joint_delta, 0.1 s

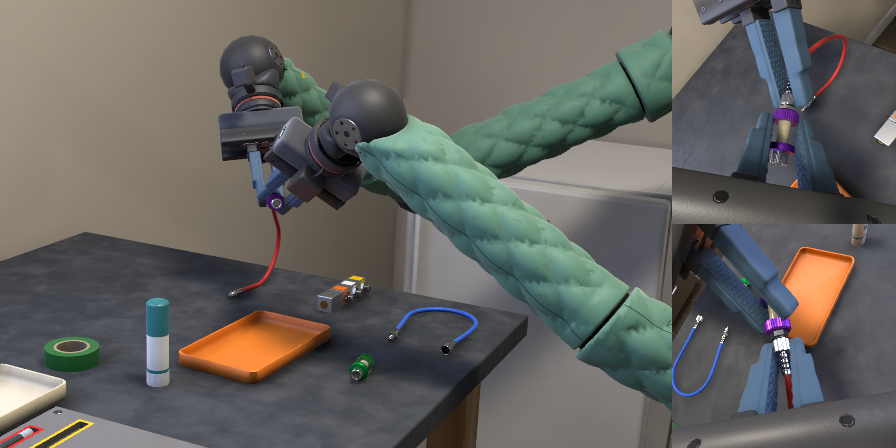R joints 59 17 -39 84 -98 87 -32, 895 45 1009, -1 71 -70, 99 -10 -11, 12. L joints 50 28 -32 97 -106 75 -68, 896 86 1016, 34 -72 -60, -82 9 -57, 21. Torso joints 629. Camera 1172 1429 1352, -25 -93 -26, -97 25 4

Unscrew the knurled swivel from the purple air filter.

R460540479620326354389488 L499501498502493498504479
